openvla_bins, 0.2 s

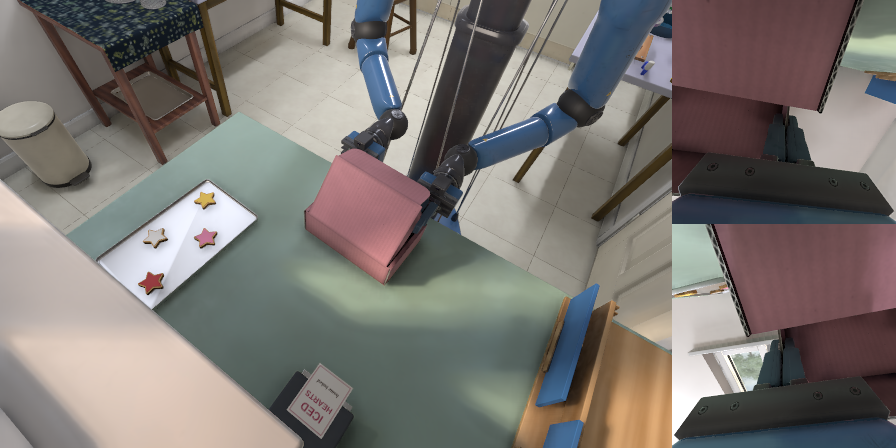R 1 -111 799, -64 63 -44, 77 54 -35, 7. L 164 0 735, -59 67 -46, 81 52 -28, 7. Base. Camera 722, 5 -56 -83

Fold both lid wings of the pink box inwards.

129 129 131 123 123 129 64 129 128 131 121 125 131 18 128 128 128
